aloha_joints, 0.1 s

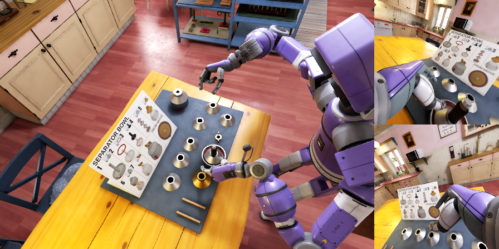R joints 84 74 -44 131 61 -64 107, 493 -194 1227, 39 68 -62, 87 -50 0, 26, tips 15 18 124, 15 75 126, 7 44 74, -10 40 66. L joints 57 41 -55 130 9 -75 119, 501 50 1032, 42 -64 -64, -84 -54 -1, 37, tips 15 -11 124, 15 -83 125, 7 -44 73, -10 -40 65. Torso joints 483. Base. Camera 536 397 1874, 6 -55 -84, -100 2 -8
[1.001, 0.722, -0.956, 2.265, 0.151, -1.303, 2.082, 0.39, 0.015, -0.011, 0.124, 0.015, -0.083, 0.125, 0.007, -0.044, 0.073, -0.010, -0.040, 0.065, 1.475, 1.296, -0.763, 2.290, 1.073, -1.113, 1.861, 0.27, 0.015, 0.018, 0.124, 0.015, 0.075, 0.126, 0.007, 0.044, 0.074, -0.010, 0.040, 0.066, 0.483, 0.000, 0.000, 0.000]

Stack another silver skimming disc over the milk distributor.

[1.038, 0.722, -0.927, 2.106, 0.202, -1.200, 2.053, 0.39, 0.015, -0.011, 0.124, 0.015, -0.083, 0.125, 0.007, -0.044, 0.074, -0.010, -0.040, 0.066, 1.470, 1.297, -0.766, 2.290, 1.070, -1.110, 1.862, 0.27, 0.015, 0.018, 0.124, 0.015, 0.075, 0.126, 0.007, 0.044, 0.074, -0.010, 0.040, 0.065, 0.484, 0.000, 0.000, 0.000]
